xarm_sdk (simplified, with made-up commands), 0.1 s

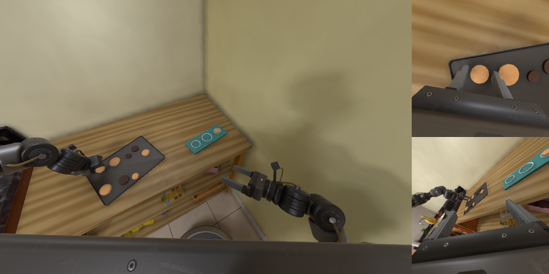R 353 -90 156, 48 86 -17, 66 -48 -57, 110. L 432 540 27, 35 19 -92, 46 -89 0, 53. Base. Camera 127 2 648, 64 1 -77, 2 -100 0
right.set_servo_cartesian([353.1, -89.5, 156.0, -106.4, -53.3, -15.8])
right.set_gripper_position(850)
left.set_servo_cartesian([431.6, 539.7, 26.9, -179.7, -23.4, 27.5])
left.set_gripper_position(411)
base.move(0.0, 0.0, 0.0)

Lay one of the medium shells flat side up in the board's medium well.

right.set_servo_cartesian([353.1, -89.7, 156.0, -106.4, -53.3, -15.8])
left.set_servo_cartesian([431.6, 539.6, 24.4, -179.7, -23.4, 27.5])
